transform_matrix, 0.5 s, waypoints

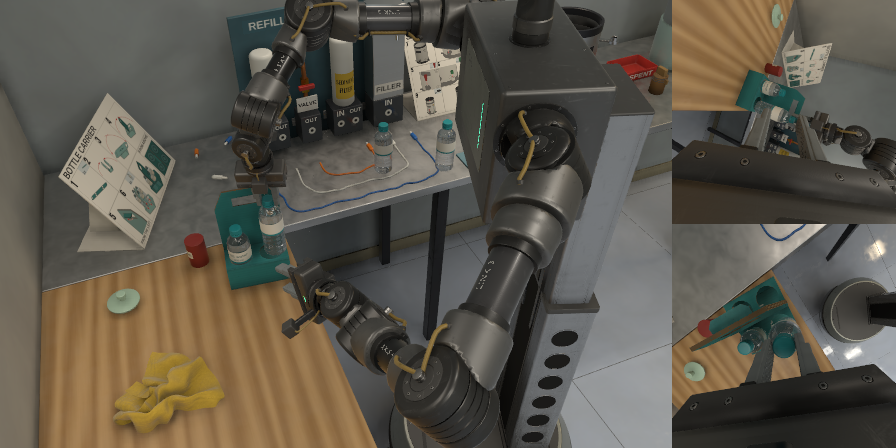R 571 -119 249, -1 -23 -97, -100 3 1, 30. L 504 170 280, 60 -71 -37, 24 -29 93, 36. Base. Camera 359 988 1144, 4 -75 -66, -100 0 -5
right matrix: -0.023 -1.000 -0.011 0.571 -0.973 0.025 -0.227 -0.119 0.228 0.006 -0.974 0.249; gripper: 0.030
left matrix: 0.767 0.238 0.596 0.504 0.641 -0.287 -0.712 0.170 0.002 0.928 -0.373 0.280; gripper: 0.036
base: 0.000 0.000 0.000

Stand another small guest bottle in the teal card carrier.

right matrix: -0.023 -1.000 -0.004 0.583 -0.973 0.023 -0.229 -0.119 0.229 -0.002 -0.974 0.249; gripper: 0.024
left matrix: 0.772 0.228 0.594 0.503 0.636 -0.286 -0.717 0.170 0.006 0.931 -0.365 0.281
